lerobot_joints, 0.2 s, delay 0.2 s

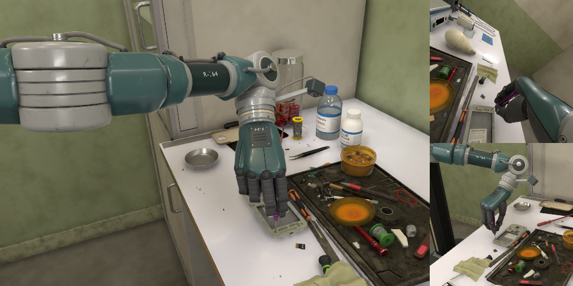R joints 91 33 -108 62 69 -107 141, 618 -339 58, 1 -14 -99, -39 -91 13, 0, tips 15 40 124, 25 56 126, 6 50 124, -10 41 61, -21 40 55. Torso joints 581. Camera 398 -757 447, 26 83 -49, 94 -33 -8
{"j1.pos": 90.8, "j2.pos": 32.9, "j3.pos": -108.1, "j4.pos": 61.5, "j5.pos": 68.6, "j6.pos": -107.4, "j7.pos": 140.7, "grip.pos": 0, "thumb_x.pos": 14.7, "thumb_y.pos": 39.9, "thumb_z.pos": 123.8, "index_x.pos": 24.5, "index_y.pos": 55.6, "index_z.pos": 125.7, "middle_x.pos": 6.0, "middle_y.pos": 50.2, "middle_z.pos": 124.2, "ring_x.pos": -9.6, "ring_y.pos": 41.0, "ring_z.pos": 61.4, "little_x.pos": -21.3, "little_y.pos": 40.5, "little_z.pos": 55.1, "t1.pos": 581.4}

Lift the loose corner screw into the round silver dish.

{"j1.pos": 95.5, "j2.pos": 45.3, "j3.pos": -113.7, "j4.pos": 86.3, "j5.pos": 55.0, "j6.pos": -91.5, "j7.pos": 124.5, "grip.pos": 0, "thumb_x.pos": 15.0, "thumb_y.pos": 42.4, "thumb_z.pos": 123.1, "index_x.pos": 23.7, "index_y.pos": 52.7, "index_z.pos": 124.8, "middle_x.pos": 6.1, "middle_y.pos": 50.4, "middle_z.pos": 124.3, "ring_x.pos": -9.7, "ring_y.pos": 41.1, "ring_z.pos": 61.3, "little_x.pos": -20.7, "little_y.pos": 40.1, "little_z.pos": 55.6, "t1.pos": 582.9}
